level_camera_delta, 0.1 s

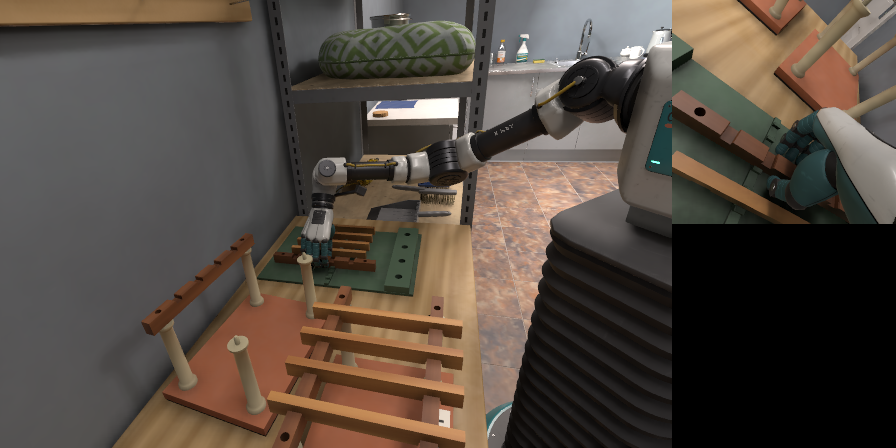R -73 546 820, 0 100 1, -27 0 -96, 26, tips 15 26 125, 21 67 125, 4 67 125, -12 68 122, -28 70 109. Base. Camera 583, -4 47 88, 100 9 0

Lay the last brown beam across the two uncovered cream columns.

R500500500500500500494t500505500i500496500m500495500r500494500l500495500 B500500500
